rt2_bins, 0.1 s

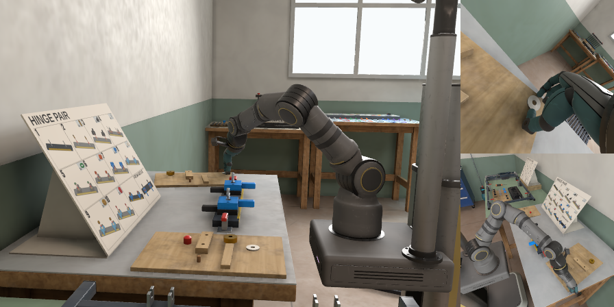R 449 -322 5, 10 2 -99, 17 -99 0, 17, tips 14 17 90, 14 57 91, 5 37 62. Base. Camera 336 1143 327, 7 -98 -17, -100 -7 2

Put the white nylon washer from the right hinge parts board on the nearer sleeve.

0 128 128 128 128 128 128 218 129 129 128 129 127 128 128 128 128 128 128 128
